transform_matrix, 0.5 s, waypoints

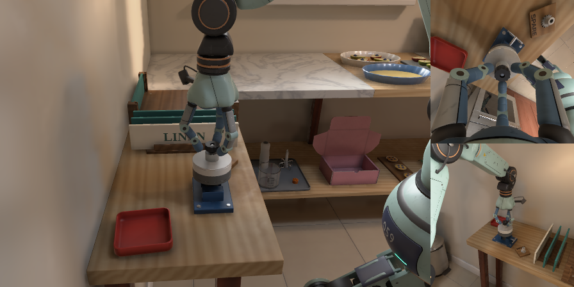R 452 -43 127, 0 -1 -100, -99 -10 0, 35, tips 0 -26 147, 22 13 146, -22 13 146. Base. Camera 501 572 456, -8 -88 -47, -100 8 1
matrix: 0.104 -0.995 0.003 0.452 -0.995 -0.104 -0.006 -0.043 0.006 -0.002 -1.000 0.127; gripper: 0.035; thumb: 0.000 -0.026 0.147; index: 0.022 0.013 0.146; middle: -0.022 0.013 0.146
base: 0.000 0.000 0.000

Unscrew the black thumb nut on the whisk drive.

matrix: 0.419 -0.908 0.005 0.453 -0.908 -0.419 -0.005 -0.043 0.006 -0.002 -1.000 0.126; gripper: 0.023; thumb: 0.000 -0.020 0.147; index: 0.018 0.010 0.146; middle: -0.017 0.010 0.146
